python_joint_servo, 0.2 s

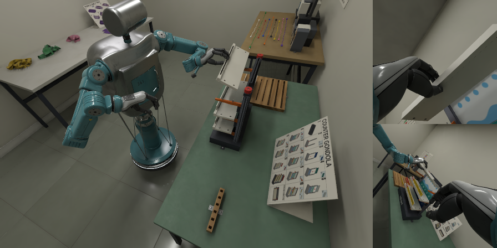R joints 36 54 9 124 102 -75 -16, 430 -231 1113, 25 43 -87, 44 75 50, 19, tips 15 30 125, 24 64 126, 6 64 125. L joints 63 52 -70 136 -47 -91 77, 540 250 1144, 92 33 -21, -22 -2 -98, 14, tips 15 -33 124, 23 -62 125, 7 -63 125. Torso joints 268. Base. Camera 879 -576 1600, -41 53 -74, 82 57 -5
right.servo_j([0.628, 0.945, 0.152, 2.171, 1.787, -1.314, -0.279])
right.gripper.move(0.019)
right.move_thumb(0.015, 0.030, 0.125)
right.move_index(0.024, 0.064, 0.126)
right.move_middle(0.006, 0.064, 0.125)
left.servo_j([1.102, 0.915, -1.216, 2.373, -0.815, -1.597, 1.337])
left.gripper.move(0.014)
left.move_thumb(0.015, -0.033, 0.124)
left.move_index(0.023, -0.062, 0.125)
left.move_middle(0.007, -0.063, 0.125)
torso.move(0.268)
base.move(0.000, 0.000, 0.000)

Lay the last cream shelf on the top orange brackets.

right.servo_j([0.623, 0.943, 0.155, 2.173, 1.786, -1.313, -0.281])
right.gripper.move(0.020)
right.move_thumb(0.015, 0.029, 0.125)
right.move_index(0.024, 0.065, 0.126)
left.servo_j([1.037, 0.763, -1.320, 2.253, -1.105, -1.668, 1.362])
left.gripper.move(0.000)
left.move_thumb(0.017, -0.051, 0.118)
left.move_index(0.022, -0.054, 0.122)
left.move_middle(0.005, -0.053, 0.121)
torso.move(0.269)
